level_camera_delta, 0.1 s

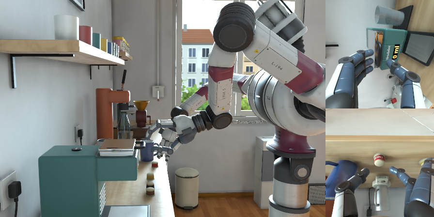R -16 427 1498, -45 89 -6, 13 0 -99, 46, tips 0 -33 145, 23 101 131, 0 30 146, -23 101 131. L -32 225 938, -93 37 -4, 37 93 1, 29, tips 0 24 145, 23 -23 147, 0 -23 147, -23 -23 147. Camera 497, 0 12 99, 100 0 0

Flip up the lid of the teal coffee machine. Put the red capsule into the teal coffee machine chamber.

R490521499500500500484t500503499i500502498m500495499r500502498 L482507499500500500488t500487496i500507498m500507498r500507498
